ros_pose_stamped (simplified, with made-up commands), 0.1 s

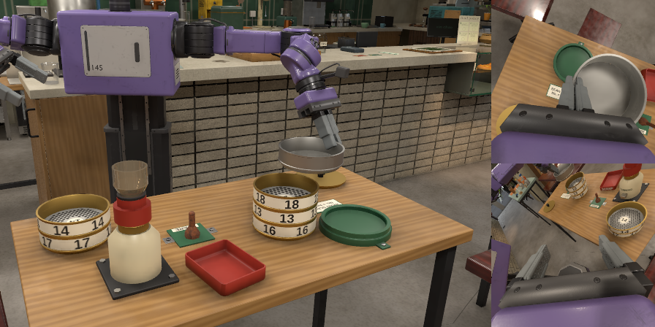R 487 -112 281, 2 85 -52, 92 -22 -33, 94. L 541 579 180, 43 35 -83, 62 -78 -1, 6. Base. Camera 1564 365 491, -94 2 -34, 1 100 2
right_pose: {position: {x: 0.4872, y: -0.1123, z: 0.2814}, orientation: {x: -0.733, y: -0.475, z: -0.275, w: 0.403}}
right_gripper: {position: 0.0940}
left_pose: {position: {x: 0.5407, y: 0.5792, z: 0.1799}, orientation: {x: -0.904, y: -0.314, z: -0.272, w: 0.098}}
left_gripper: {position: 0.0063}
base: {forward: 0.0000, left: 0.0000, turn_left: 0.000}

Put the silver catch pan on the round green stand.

right_pose: {position: {x: 0.4871, y: -0.1123, z: 0.2815}, orientation: {x: -0.732, y: -0.475, z: -0.275, w: 0.403}}
left_pose: {position: {x: 0.5560, y: 0.6357, z: 0.2095}, orientation: {x: -0.894, y: -0.340, z: -0.274, w: 0.104}}
left_gripper: {position: 0.0002}
base: {forward: 0.0001, left: 0.0000, turn_left: 0.000}
